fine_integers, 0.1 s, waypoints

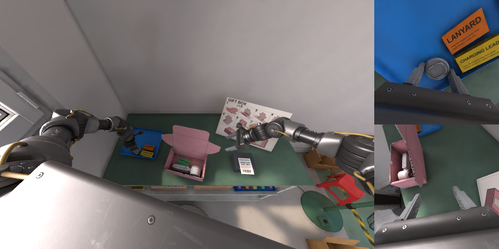R 566 -104 964, -3 62 -79, 100 4 0, 78. L 430 507 797, 0 0 -100, -68 -73 0, 57. Base. Camera 123 22 1625, 60 18 -78, 29 -96 0
56558,-10378,96371,-17942,-18698,-6142,7828,43031,50656,79683,-29249,11459,51,5661,0,0,0

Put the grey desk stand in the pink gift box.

56579,-10307,96321,-18099,-18639,-6145,7828,42970,50526,82706,-29296,11318,44,4806,0,1,-5
